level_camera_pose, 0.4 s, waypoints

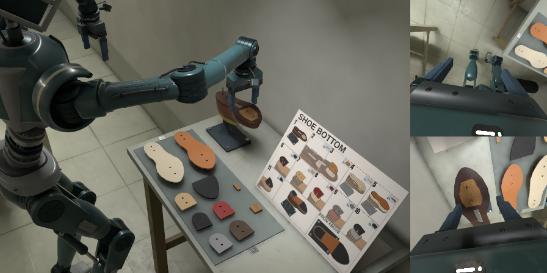R 123 854 1221, 0 100 1, -88 1 -48, 78. L -391 761 1417, 0 100 0, 68 0 -73, 110. Base. Camera 1077, 0 63 78, 100 0 0
R531713555500600501412501452078 L402690604500600500568500427110 B500500500

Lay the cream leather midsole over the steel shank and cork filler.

R502716555500600501414500450078
